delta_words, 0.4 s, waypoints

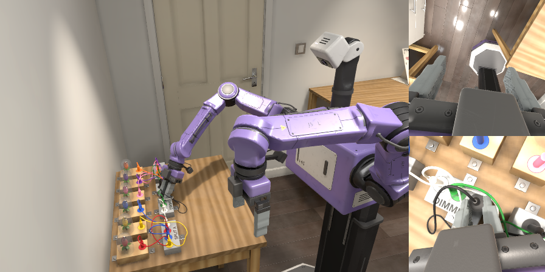R -220 833 1034, -39 82 -43, -74 0 68, 21. L 76 501 534, 0 100 0, -36 0 93, 94. Base. Camera 882, -3 47 88, 100 6 0

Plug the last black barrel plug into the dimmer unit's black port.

R right 7 up 22 away 5 tipaway 1 L right 2 up 1 tipaway 0 B500500500
